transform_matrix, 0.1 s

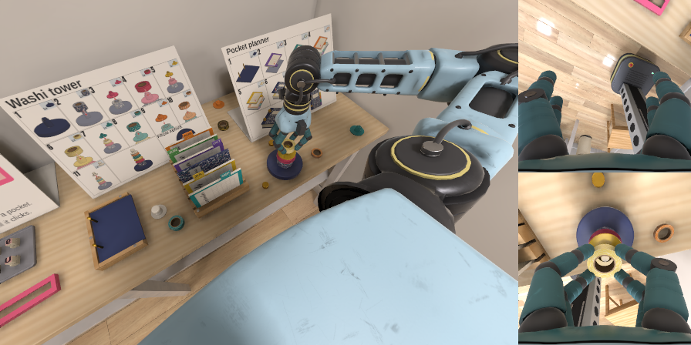R 330 -345 113, 0 0 -100, -38 -93 0, 23, tips 19 -20 130, 19 20 130, -19 20 130, -19 -21 130. L 267 433 249, -1 0 -100, 34 -94 -1, 112, tips 19 66 131, 19 -66 131, -19 -66 131, -19 66 131. Base. Head -40 59. Camera 103 -44 557, 40 -33 -85, -64 -77 0
right matrix: 0.926 -0.378 0.003 0.330 -0.378 -0.926 0.002 -0.345 0.002 -0.003 -1.000 0.113; gripper: 0.023; thumb: 0.019 -0.020 0.130; index: 0.019 0.020 0.130; middle: -0.019 0.020 0.130; ring: -0.019 -0.021 0.130
left matrix: 0.940 0.341 -0.006 0.267 0.341 -0.940 0.005 0.433 -0.004 -0.006 -1.000 0.249; gripper: 0.112; thumb: 0.019 0.066 0.131; index: 0.019 -0.066 0.131; middle: -0.019 -0.066 0.131; ring: -0.019 0.066 0.131
base: 0.000 0.000 0.000
head: -0.698 1.024

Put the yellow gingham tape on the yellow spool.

right matrix: 0.926 -0.378 0.003 0.330 -0.378 -0.926 0.003 -0.345 0.002 -0.004 -1.000 0.105; gripper: 0.008; thumb: 0.019 -0.012 0.128; index: 0.019 0.006 0.125; middle: -0.019 0.006 0.125; ring: -0.019 -0.006 0.125
left matrix: 0.940 0.341 -0.006 0.267 0.341 -0.940 0.005 0.433 -0.003 -0.007 -1.000 0.249
